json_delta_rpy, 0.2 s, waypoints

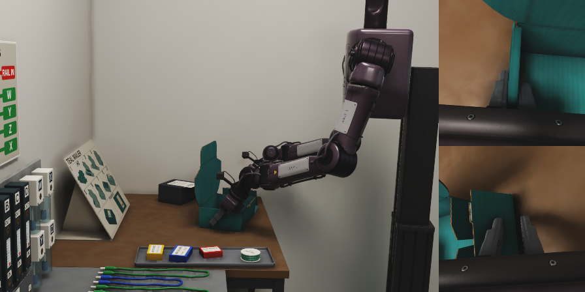R 513 -277 53, 57 33 -75, -11 -88 -47, 23. L 547 41 29, 60 -5 -79, -8 -100 0, 9. Base. Camera 207 1822 589, 18 -97 -16, -98 -19 3

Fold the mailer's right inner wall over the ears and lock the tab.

{"right": {"position": {"x": 2.1, "y": 1.6, "z": 3.3}, "rotation": {"roll": -0.1, "pitch": -1.5, "yaw": -0.4}, "grip": 0.37}, "left": {"position": {"x": -1.2, "y": -0.4, "z": -12.9}, "rotation": {"roll": 0.3, "pitch": -0.6, "yaw": -0.9}, "grip": 0.06}, "base": {"forward": 0.0, "left": 0.0, "turn_left": -0.1}}
